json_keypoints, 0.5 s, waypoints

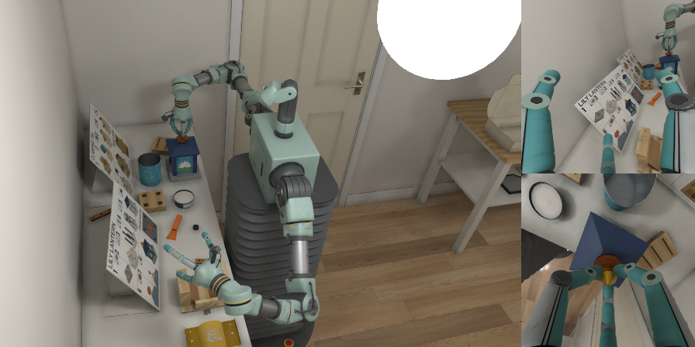R 323 -458 229, 1 -2 -100, -2 -100 2, 20, tips 0 -17 146, 16 8 146, -16 9 146. L 421 342 368, 49 -87 -7, -84 -50 22, 142, tips 0 82 147, 71 -41 147, -71 -41 147. Base. Camera 534 1266 1491, -25 -72 -65, -96 26 9
{"right": {"points": [321.4, -454.8, 348.7, 323.0, -437.7, 228.3, 322.2, -477.3, 229.1], "thumb": [0.0, -17.5, 145.7], "index": [15.6, 8.5, 145.7], "middle": [-15.6, 9.1, 146.0]}, "left": {"points": [362.1, 445.8, 376.7, 353.2, 301.6, 386.2, 489.3, 381.9, 350.3], "thumb": [0.0, 82.0, 146.6], "index": [71.1, -41.0, 146.5], "middle": [-71.1, -41.0, 146.5]}, "base": [0.0, 0.0, 0.000]}

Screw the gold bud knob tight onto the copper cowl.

{"right": {"points": [324.1, -454.8, 347.6, 332.3, -450.1, 227.3, 313.3, -466.0, 228.0], "thumb": [0.0, -3.3, 138.7], "index": [-3.7, -1.7, 134.5], "middle": [4.3, -2.5, 133.9]}, "left": {"points": [361.9, 446.1, 376.6, 353.0, 301.8, 386.3, 489.2, 382.2, 350.3]}}
